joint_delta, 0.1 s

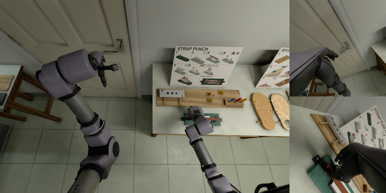R joints -22 8 97 -13 -41 9, 337 -369 45, -4 -27 -96, 100 -3 -3, 29, tips 15 24 124, 22 69 125, 5 69 125, -11 40 65, -27 38 59. L joints 32 -15 116 164 110 172, 545 86 439, 0 1 -100, -100 1 0, 96, tips 15 12 123, 26 -105 124, 5 -106 125, -16 -106 122, -40 -102 103. Torso joints 671. Base. Camera 214 -13 918, 35 -9 -93, -24 -97 0

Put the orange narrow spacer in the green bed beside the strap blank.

R498501509502493498501t500499500i500500500m500500500r500500501l500500500
